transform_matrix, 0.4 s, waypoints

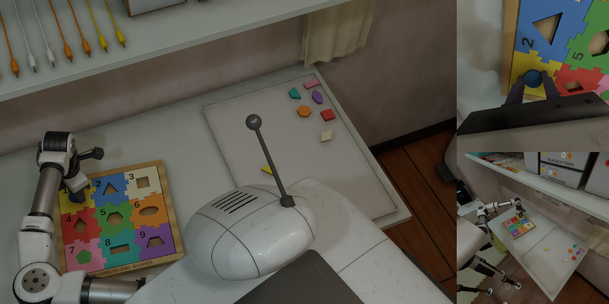R 765 90 36, 1 1 -100, -100 -8 -1, 35. Base. Camera -118 264 1426, 45 -34 -83, -60 -80 1
matrix: 0.079 -0.997 0.009 0.765 -0.997 -0.079 0.011 0.090 -0.010 -0.010 -1.000 0.036; gripper: 0.035
base: 0.000 0.000 0.000

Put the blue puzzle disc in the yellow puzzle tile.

matrix: 0.079 -0.997 0.009 0.765 -0.997 -0.079 0.011 0.091 -0.010 -0.010 -1.000 0.037; gripper: 0.044
